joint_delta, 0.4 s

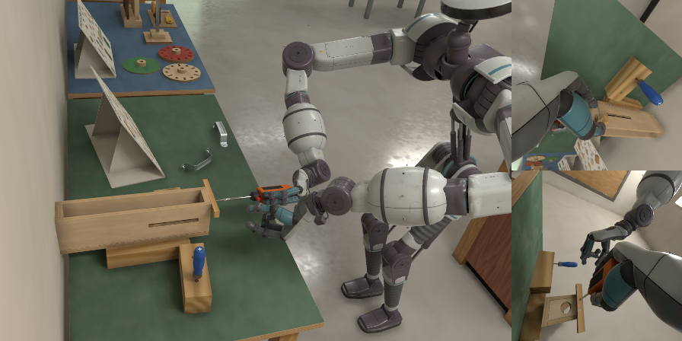R joints 100 15 -121 98 -50 -70 68, 754 191 963, 100 6 -6, -2 87 49, 36, tips 16 30 152, 29 84 155, 6 88 154. L joints 122 63 -121 102 -102 19 21, 836 318 1006, 88 -48 -9, 11 3 99, 23, tips 21 -28 153, 22 -88 155, 9 -54 93. Torso joints 486. Base. Camera 1193 1219 1888, -29 -75 -60, -96 26 13

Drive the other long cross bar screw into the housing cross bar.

R501499503488501510507485t505537488i500475491m500485495 L500500500500499500500501t500500500i500500499m500500500 B500500500
